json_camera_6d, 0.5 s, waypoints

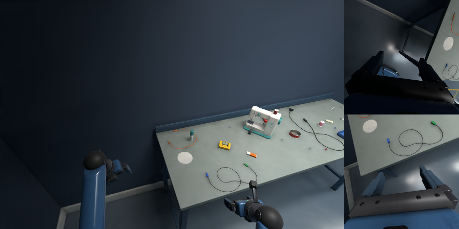R 290 382 738, -5 25 97, 100 -5 7, 94. L -251 292 792, 12 55 83, 89 -43 16, 94. Base. Camera 896, 0 -80 -60
{"right": {"position": [0.290, 0.382, 0.738], "rotation": [-0.061, -0.968, 0.245, 0.997, -0.046, 0.065], "gripper": 0.094}, "left": {"position": [-0.251, 0.292, 0.792], "rotation": [-0.444, -0.718, 0.536, 0.888, -0.432, 0.157], "gripper": 0.094}, "base": [0.000, 0.000, 0.000]}

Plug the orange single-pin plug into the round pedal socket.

{"right": {"position": [0.290, 0.383, 0.738], "rotation": [-0.060, -0.967, 0.246, 0.997, -0.045, 0.066], "gripper": 0.094}, "left": {"position": [-0.251, 0.292, 0.793], "rotation": [-0.444, -0.718, 0.536, 0.888, -0.431, 0.158], "gripper": 0.094}, "base": [0.065, -0.076, -0.086]}
